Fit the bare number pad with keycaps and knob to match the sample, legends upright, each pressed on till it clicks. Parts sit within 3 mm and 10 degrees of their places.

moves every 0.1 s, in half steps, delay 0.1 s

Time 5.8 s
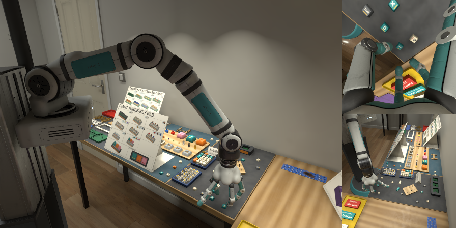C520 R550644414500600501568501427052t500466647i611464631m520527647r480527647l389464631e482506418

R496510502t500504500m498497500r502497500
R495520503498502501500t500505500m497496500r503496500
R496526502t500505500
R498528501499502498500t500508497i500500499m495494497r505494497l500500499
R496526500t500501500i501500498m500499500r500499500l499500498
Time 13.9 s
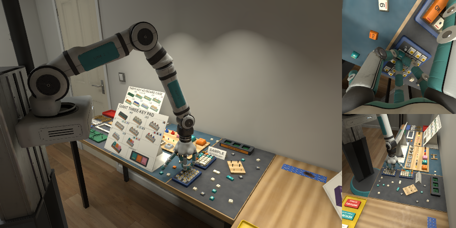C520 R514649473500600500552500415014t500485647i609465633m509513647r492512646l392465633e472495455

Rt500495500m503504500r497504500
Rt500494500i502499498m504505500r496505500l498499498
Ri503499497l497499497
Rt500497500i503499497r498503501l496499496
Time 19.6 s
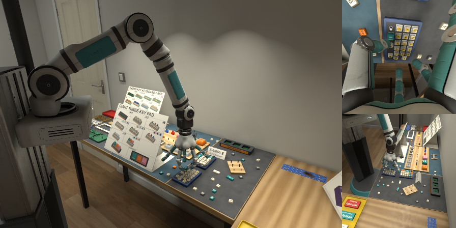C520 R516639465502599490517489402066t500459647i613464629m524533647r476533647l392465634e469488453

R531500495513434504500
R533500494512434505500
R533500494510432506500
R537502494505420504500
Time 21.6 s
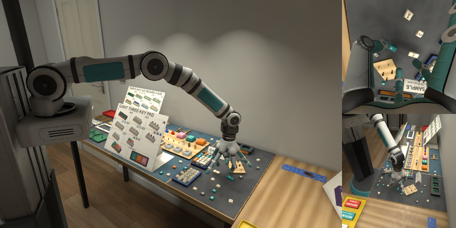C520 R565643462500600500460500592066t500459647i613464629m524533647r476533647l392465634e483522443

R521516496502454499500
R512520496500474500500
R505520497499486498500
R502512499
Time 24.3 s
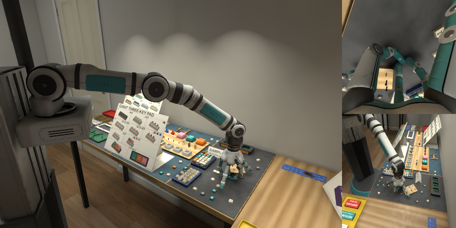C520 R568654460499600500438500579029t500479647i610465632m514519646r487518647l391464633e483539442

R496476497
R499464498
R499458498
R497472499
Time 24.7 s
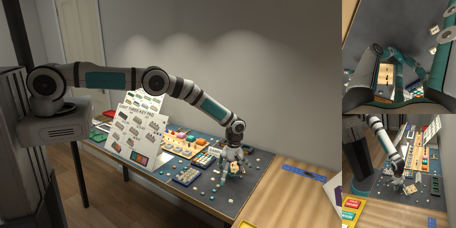C520 R568648460500600500438500579029t500479647i609465632m514519646r487518647l391464633e483531442

R497490499
Ri500500499
hold
R496496497i500500499
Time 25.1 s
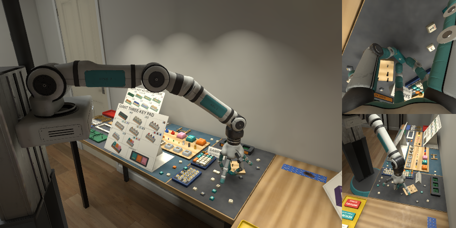C520 R568647460499600500438500579029t500479647i609465633m514519646r487518647l391464633e483530442

R495488498500502500500i501500500
R488480499500508500500
R474480502500518500500
R455484505500528500500
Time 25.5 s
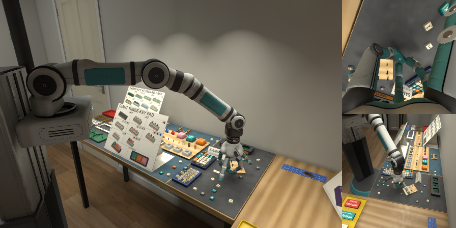C520 R566644460500600500444500583029t500479647i610464632m514519646r487518647l391464633e483524443

R429490508500544500500i501500499
R411492511500560500500
R396494514500570500500
R388498514500574500500
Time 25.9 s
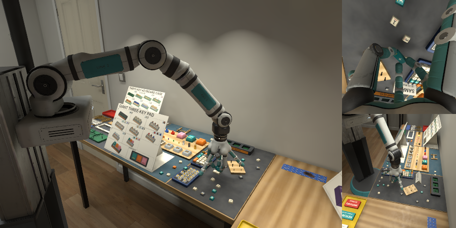C520 R548642463500600500483500598029t500479647i609465633m514519646r487518647l391464633e479506445

R385500513500576500500
R388498514501576502500i502499498
R394500513501572502500
R402502511501566502500
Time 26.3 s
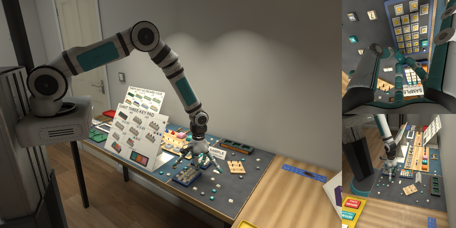C520 R524643466501600500538500592029t500479647i609465633m514519646r487518647l391464633e473492449

R422506507501552502500
R445508506501536502500
R468512503499522503500
R484512499499510503500
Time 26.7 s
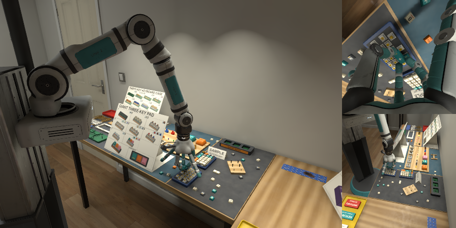C520 R511645468500600500564500577029t500479647i609465633m514519646r487518647l391464633e471490452

R495508498
hold
R498498496502500499500
hold
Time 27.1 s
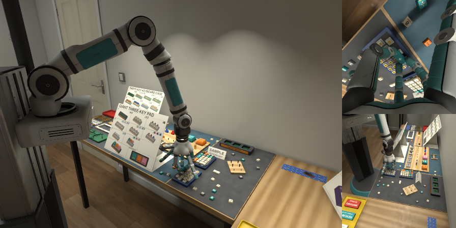C520 R510646468500600500565500576029t500479647i609465633m514519646r487518647l391464633e471490452

hold
R501502497
R501506497
R499508498
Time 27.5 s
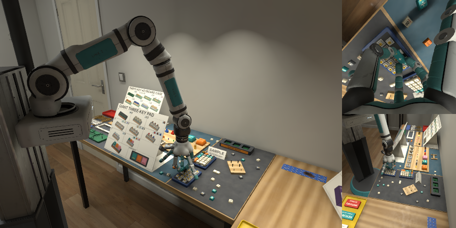C520 R510647468500600500565500576029t500479647i609465633m514519646r487518647l391464633e471491452

R499508498
R499508498
R498506496
hold
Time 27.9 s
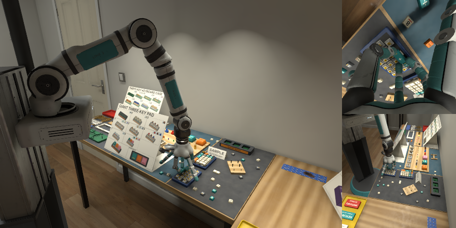C520 R510649468500600500565500576029t500479647i609465633m514519646r487518647l391464633e472493453

hold
R497498499
hold
hold
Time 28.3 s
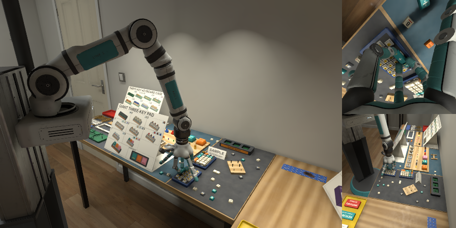C520 R510649468500600500565500576029t500479647i609465633m514519646r487518647l391464633e472493453

hold
Ri501500499m499500500r501500500l499500499
Rt500499500i501500500m500499500r501500500l499500500
Rm500501500r500501500
Ri501500499m501501500r499501500l499500499
Rt500499500
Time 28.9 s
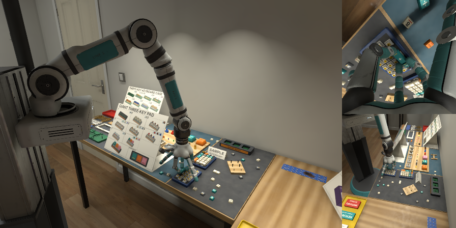C520 R510649468500600500565500576030t500478647i609465633m515519647r486519647l391465633e472493453

Rt500498500m501502500r499502500
Rt500494500m503504500r497504500
Rt500493500i502499498m503505500r497504500l498499498
Ri503499497m502503500l497499498
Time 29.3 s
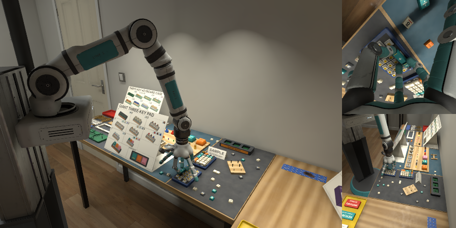C520 R510649468500600500565500576039t500473647i609465632m517522647r484522647l390464632e472493453

Ri503498497
hold
Rl499500499
R499492498
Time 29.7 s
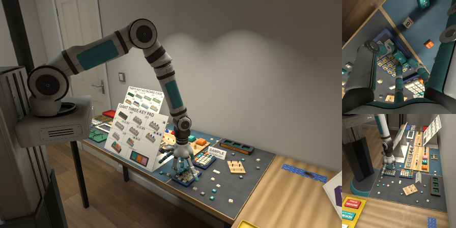C520 R510649468500600500565500576043t500470647i613463629m518524647r483523647l389464631e472493453

R499482498
R498480496
R498488496
hold
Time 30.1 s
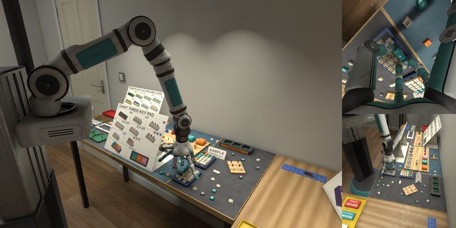C520 R510646468500600500565500576043t500470647i613463629m518524647r483524647l389464631e471490452

hold
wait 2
R506492508504500495500t500497500m502503500r498503500
R513488516511500490500t500496500m502504500r497504500
R517490520516500487500t500496500
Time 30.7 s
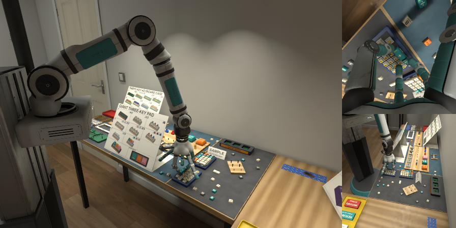C520 R512645469502600503565496576045t500469647i613463629m518525647r482525647l389464631e470489452

R517496520518500486500
R516500518514500488500
R513504511509500491500
R506508503506500495500
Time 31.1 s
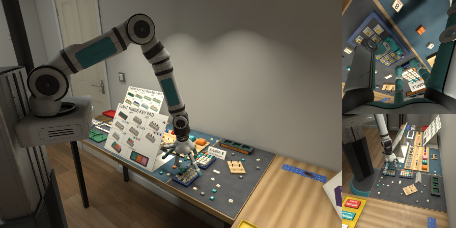C520 R516645474511598513564483575052t500466647i613463629m520528647r480527647l389464631e471489452

R500510500
R498512496
R494514492
R491518491
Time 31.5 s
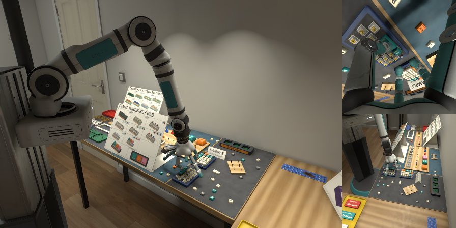C520 R516647474513598515563480575050t500468645i613463629m520528647r480527647l389464631e472491451

R491520491t500496502
R492524493t500492504
R495526496t500487506
R496528497t500482508
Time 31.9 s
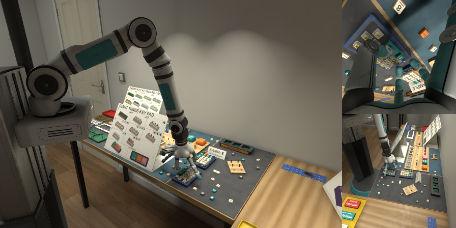C520 R514649472513598515563481575043t500479640i613463629m520528647r480527647l389464631e473492451

R497530499t500478510
R498532501t500473512
Rt500468514
R503520505t500463515
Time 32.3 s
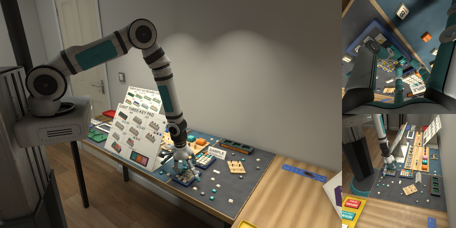C520 R513651471513598514563480575040t500484636i613463629m520528647r480527647l389464631e473493451

R507508510t500458516
R511496512t500455515
R515490515t500457512
R511484512t500461508
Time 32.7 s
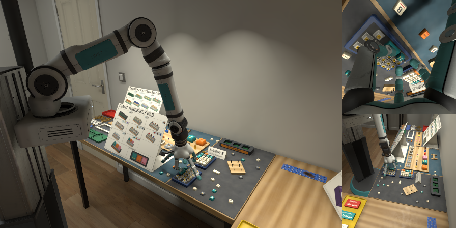C520 R515648473513598515563481575048t500472645i613463629m520528647r480527647l389464631e472491451

R505474504
R503468496
R512464494t500501499
R511470492t500523497
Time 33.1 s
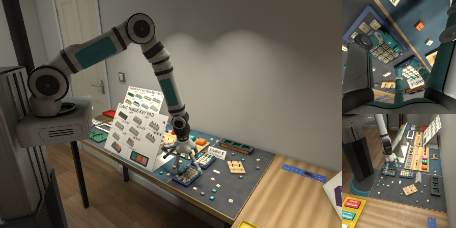C520 R517642474512598515563481575071t500437651i613463629m520528647r480527647l389464631e470486450

R506484495t500527496
Rt500520496
hold
Rt500504499
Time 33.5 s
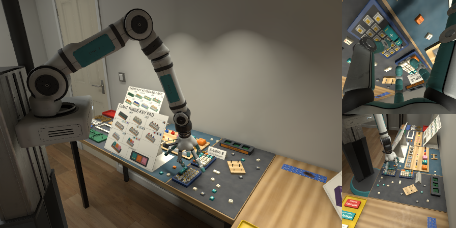C520 R518639474513598515563480575053t500464647i613463629m520528647r480527647l389464631e469485449

Rt500504500m498497500r502497500
R504500498t500507500m496494500r504494500
R516500501498496501500t500510500m494492500r506492500
R535498502494494505500t500511500m494491500r503495500
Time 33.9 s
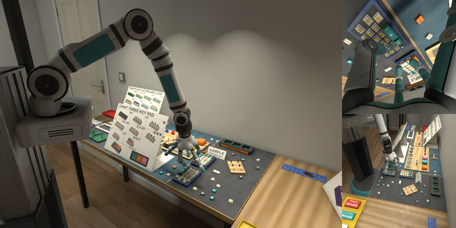C520 R519639474512598515563481575044t500469647i613463629m517525647r482524647l389464631e470486450

R557498502490490507500t500506500m497495500r504495500
R584498501494486505500t500503499m499498499r502497499
R604498504499484503500t500510495i497501503m494492496r507490496l501500500
R609502506502484499500t500502500i501500500m499499500r502498500l498499498
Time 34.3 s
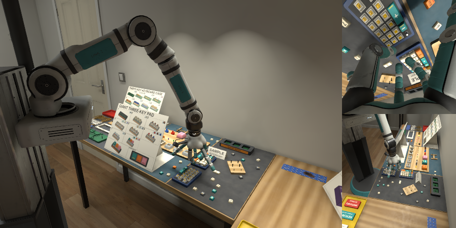C520 R534639475507599511557487581029t500478646i613463629m513518646r486519647l389464631e474495449

R599508504503484496500t500505498i499501501m497496498r503496498l499500499
R575516501510488493500t500496503i501500499m502502502r498503502l496499496
R552522500511492492500t500497501l498499498
R529528499508496494500i503499497r498502501
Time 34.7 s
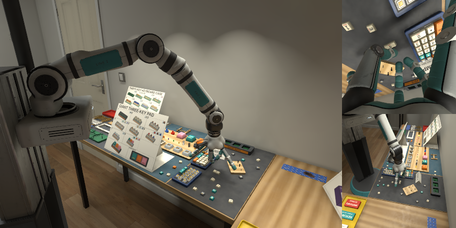C520 R554642476508598516548482586022t500481646i610464632m511515646r489515646l388464630e480509447

R512528501503498496500
R502516499
hold
hold
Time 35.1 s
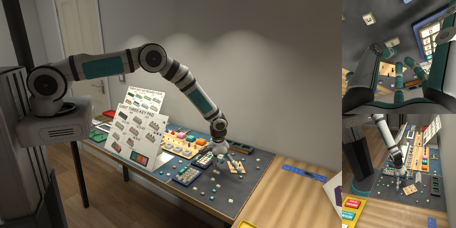C520 R557647476509598518546480586026t500479646i611464631m512517647r488517646l387463629e481513446

hold
R499512498
R499526498
R497526499
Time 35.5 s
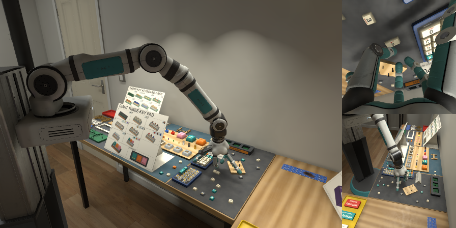C520 R557649476510598518546480586026t500479646i611464631m512517647r488517646l387463629e481515446

R497516499
R499508498
hold
Rt500499501
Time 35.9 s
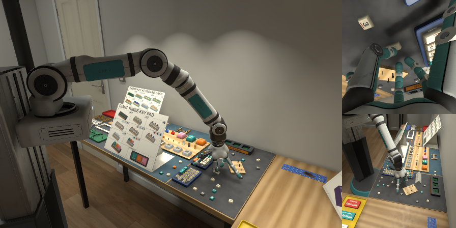C520 R557652476510598518546480586025t500480646i611464631m512517647r488517646l387463629e481518447

R498500496
R501500493
R503500489
R505500484t500497502
R506500481
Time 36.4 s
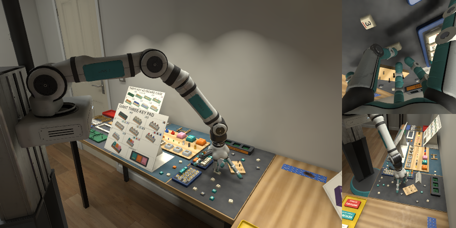C520 R557652475510598518546480586024t500481646i611464631m512517647r488517646l387463629e482518446

R504500482
R504502487t500496502
R503502492
hold
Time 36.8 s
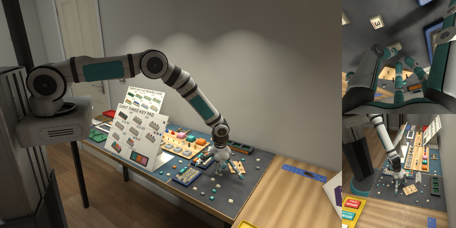C520 R559652472510598518546480586024t500481646i611464631m512517647r488517646l387463629e482519444

R498502496t500495502
R496500497
R496490497
R499480498t500495502
R509472500t500499500
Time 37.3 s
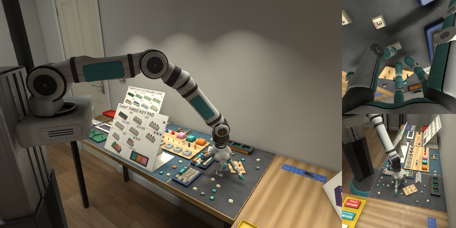C520 R559651472510598518546480586027t500477648i611464631m512517647r488517646l387463629e482517444

R514472502t500502499
R510482502t500503499
hold
hold
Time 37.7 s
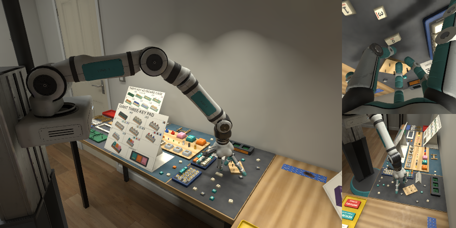C520 R561647472510598518546480586026t500478647i611464631m512517647r488517646l387463629e482516444

hold
hold
R497498495502502499500t500499500m501501500r499501501
R494500492500508500500t500495500m503504500r497504501
R488502481490520507500t500492499m505507499r495507500
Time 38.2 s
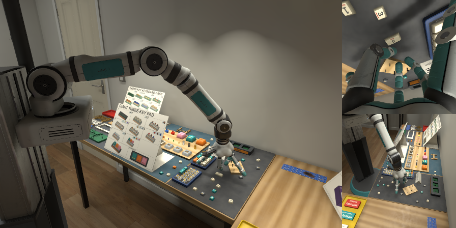C520 R561647472510598518548479585028t500478647i611464631m513517647r487518647l387463629e482515444

R483502477481528512500t500490500m506509500r494509500
R486504482479524516500t500490500m506509500r494509500
R493504490479514516500t500493500
R497502495487506509500
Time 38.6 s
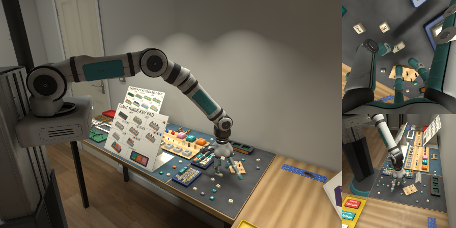C520 R558648468501600502563497578051t500466647i611464631m519527647r480527647l387463629e482519446

hold
hold
hold
hold
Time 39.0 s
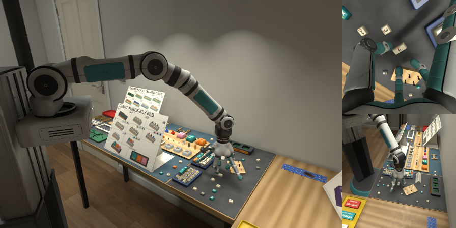C520 R558648468500600500564500577054t500465647i611464631m520528647r479528647l387463629e482520447

hold
R493510499t500504500m498497500r503496500
R490522498t500507500m496494500r505494500
R492526497t500510500m494492500r506491500
R496524497500498500500t500511500m493491500r507490500
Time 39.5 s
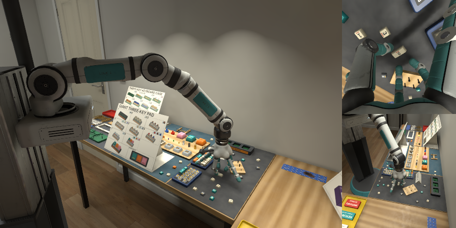C520 R557652468500600500564500577042t500471647i611464631m517524647r483523647l387463629e482523447

R499516498t500511500m493490500r507490499
R497508499t500511500m493490500r507490499
Rt500506500m497495500r504495500
Rt500505500m496495500r503496500
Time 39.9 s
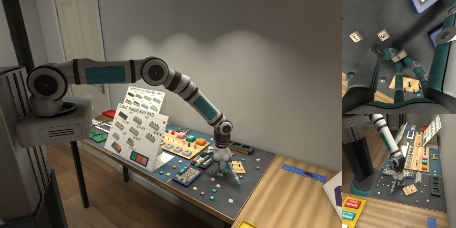C520 R557655468500600500563500578017t500484647i611464631m510514647r490513647l387463629e482525447

R499500498t500502499i501500499m499498499r501499499
Rm499498499r501499499l501501501
Rt500502499i500500499m499499499r501499499
Ri500500499l501501501
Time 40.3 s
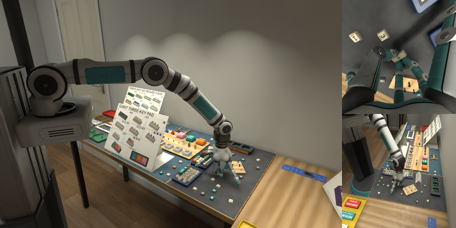C520 R557655468500600500563500578015t500485647i610464632m509512647r491512646l388464630e482525447

Rl502500501
R498498496l502500502
R499496498
R499494498
R499492498
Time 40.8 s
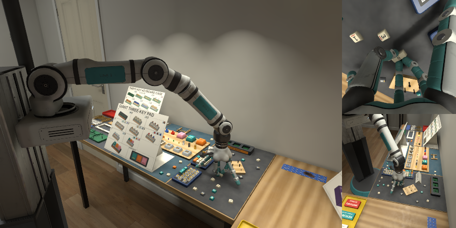C520 R557655468500600500563500578014t500485647i607466635m509513647r491512647l390464631e482525447

R499486498r500498500l499500499
R497476499
R496464497
R498460496
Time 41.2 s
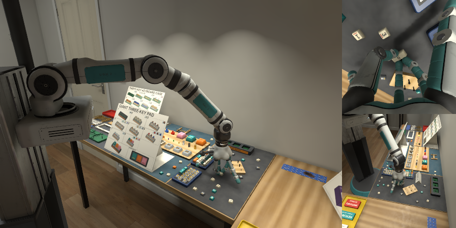C520 R557651468500600500563500578014t500485647i607466635m509513647r491512647l391464633e482520447

R499472498
hold
hold
hold
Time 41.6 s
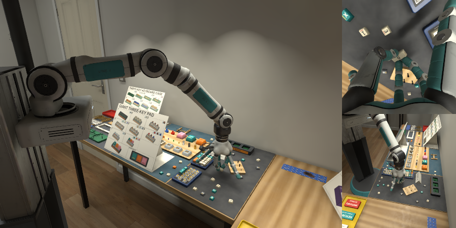C520 R557647468500600500563500578014t500485647i607466635m509513647r491512647l391465633e481518447

R493490495
R485480492
R466478486
R441484479
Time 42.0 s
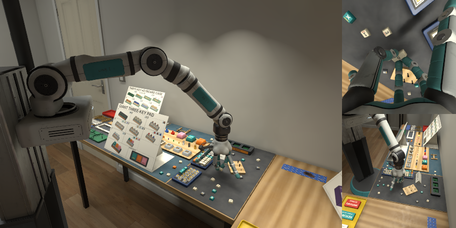C520 R555644467500600500563500578014t500485647i607466635m509513647r491512647l391465633e480512447

R414490468501498502500
R393494459499496503500
R379496455500496500500
R377500454
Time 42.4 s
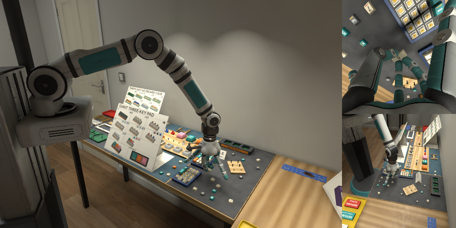C520 R535643460500600500561500579014t500485647i607466635m509513647r491512647l391465633e476495444

R393504459498498501500
R419508470
R450512483501498502500
R475514491
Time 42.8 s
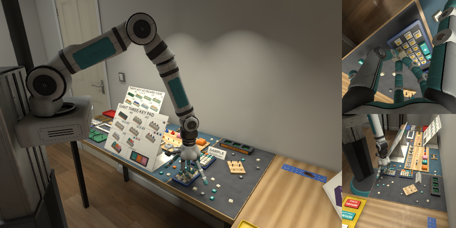C520 R514644452500600500560500580014t500485647i607466635m509513647r491512647l391465633e473489442

R490510494
hold
hold
hold
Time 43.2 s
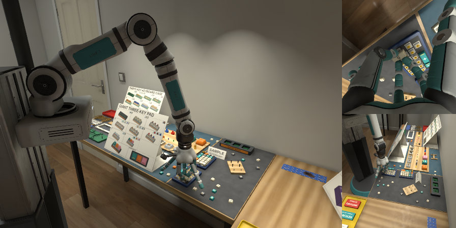C520 R513646452500600500560500580014t500485647i607466635m509513647r491512647l391465633e474489442

R499502498
R499506498498502501500
R499508498
R498508501
R497506499
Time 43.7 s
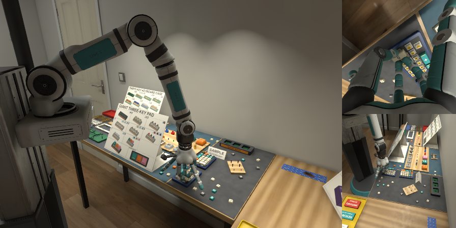C520 R513648452499600500561501579014t500485647i607466635m509513647r491512647l391465633e474491443

R499506498
Rr502499499
hold
hold
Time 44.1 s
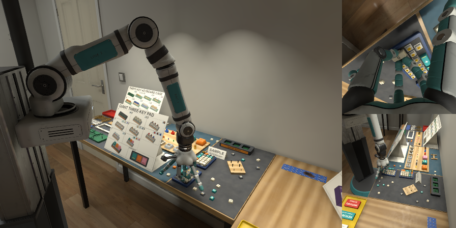C520 R513649452499600500561501580014t500485647i607466635m509513647r491512647l391465633e475492443

Rt500501500i502499498m500499500r500499500l499500499
Rt500499500i501500500m499500500r499500500l499500500
Rm500501500
Ri501500499m501501500r499501500l499500499
